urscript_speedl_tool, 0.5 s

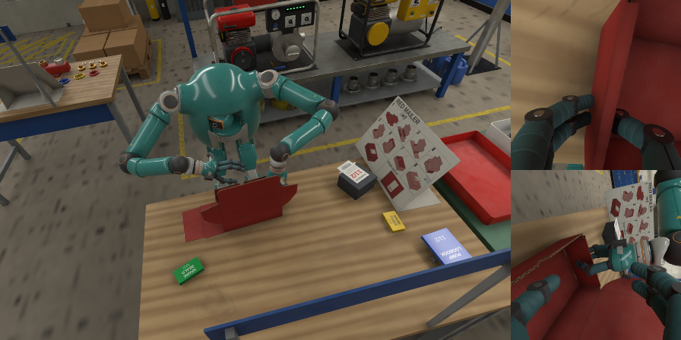R -141 850 763, 91 41 9, 42 -90 -10, 83, tips 0 -51 145, 12 48 147, -12 51 147. L 7 969 748, -11 99 -5, -92 -12 -37, 4, tips 0 11 143, 12 -8 145, -12 -11 145. Base. Camera 1812, -6 73 68, 100 8 0

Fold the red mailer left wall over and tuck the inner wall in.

speedl(in_tool([0.075, 0.075, 0.240, 0.01, -0.18, -0.85]), a=5) # right
rq_move(136) # right
set_thumb([0.000, 0.021, 0.000]) # right
set_index([0.000, -0.013, 0.000]) # right
set_middle([0.000, -0.019, 0.000]) # right
speedl(in_tool([0.000, 0.000, 0.000, 0.00, 0.00, 0.00]), a=5) # left
rq_move(255) # left
set_thumb([0.000, 0.000, 0.000]) # left
set_index([0.000, 0.000, 0.000]) # left
set_middle([0.000, 0.000, 0.000]) # left
set_base([0.000, 0.000, 0.000])
